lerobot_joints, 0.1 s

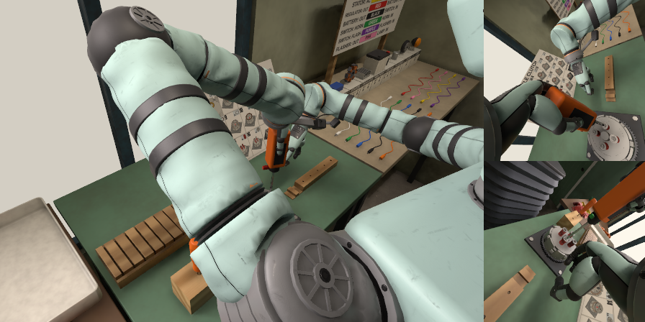R joints 56 35 -42 68 -118 104 67, 502 -133 116, 0 0 -100, -39 92 0, 15, tips 14 20 91, 14 59 92, 5 36 62. L joints 116 41 -104 115 80 -57 102, 439 -21 259, -2 -2 -100, -89 46 1, 36, tips 20 -15 104, 19 -65 106, 5 -61 105. Torso joints 302. Base. Camera -42 341 709, 66 -37 -65, -45 -89 6
{"right_j1.pos": 56.2, "right_j2.pos": 35.2, "right_j3.pos": -42.5, "right_j4.pos": 68.3, "right_j5.pos": -118.1, "right_j6.pos": 104.5, "right_j7.pos": 67.0, "right_grip.pos": 19, "right_thumb_x.pos": 13.8, "right_thumb_y.pos": 19.8, "right_thumb_z.pos": 90.6, "right_index_x.pos": 14.1, "right_index_y.pos": 58.9, "right_index_z.pos": 91.5, "right_middle_x.pos": 5.3, "right_middle_y.pos": 36.4, "right_middle_z.pos": 62.3, "left_j1.pos": 115.8, "left_j2.pos": 41.3, "left_j3.pos": -103.7, "left_j4.pos": 115.1, "left_j5.pos": 79.5, "left_j6.pos": -56.7, "left_j7.pos": 101.5, "left_grip.pos": 44, "left_thumb_x.pos": 20.1, "left_thumb_y.pos": -14.6, "left_thumb_z.pos": 104.2, "left_index_x.pos": 19.4, "left_index_y.pos": -64.8, "left_index_z.pos": 105.6, "left_middle_x.pos": 4.9, "left_middle_y.pos": -61.0, "left_middle_z.pos": 105.2, "t1.pos": 301.5, "forward.pos": 0.0, "left.pos": 0.0, "turn_left.pos": 0.0}

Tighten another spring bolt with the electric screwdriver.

{"right_j1.pos": 56.2, "right_j2.pos": 35.2, "right_j3.pos": -42.4, "right_j4.pos": 68.4, "right_j5.pos": -118.1, "right_j6.pos": 104.5, "right_j7.pos": 67.0, "right_grip.pos": 19, "right_thumb_x.pos": 13.8, "right_thumb_y.pos": 19.5, "right_thumb_z.pos": 90.1, "right_index_x.pos": 14.2, "right_index_y.pos": 58.7, "right_index_z.pos": 91.6, "right_middle_x.pos": 5.4, "right_middle_y.pos": 36.3, "right_middle_z.pos": 62.1, "left_j1.pos": 118.1, "left_j2.pos": 38.8, "left_j3.pos": -104.9, "left_j4.pos": 115.1, "left_j5.pos": 81.3, "left_j6.pos": -62.0, "left_j7.pos": 113.2, "left_grip.pos": 26, "left_thumb_x.pos": 6.0, "left_thumb_y.pos": -39.9, "left_thumb_z.pos": 96.7, "left_index_x.pos": 19.6, "left_index_y.pos": -49.5, "left_index_z.pos": 102.3, "left_middle_x.pos": 5.8, "left_middle_y.pos": -52.0, "left_middle_z.pos": 102.5, "t1.pos": 301.3, "forward.pos": 0.0, "left.pos": 0.0, "turn_left.pos": 0.0}
